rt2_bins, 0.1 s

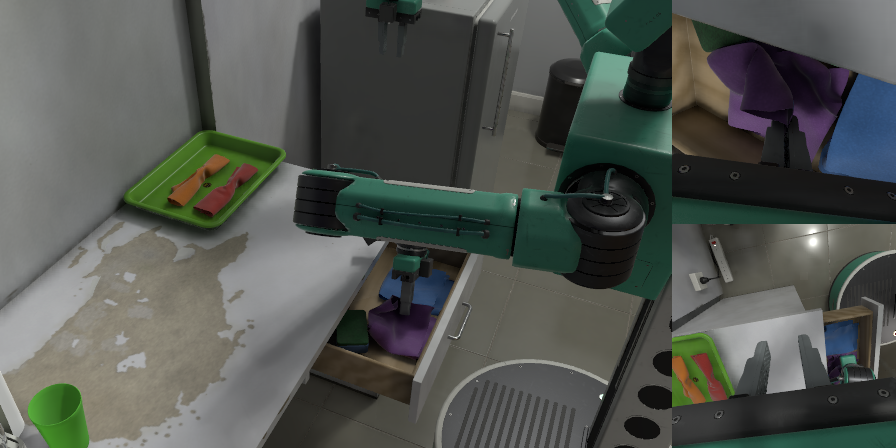R 569 -278 1072, -1 0 -100, -100 2 1, 30. L 383 77 669, -12 45 -88, 0 -89 -45, 2. Base. Camera 124 1059 1692, 31 -72 -62, -92 -40 1

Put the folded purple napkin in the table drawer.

0 128 128 128 128 128 128 186 128 128 128 129 128 128 247 128 128 128
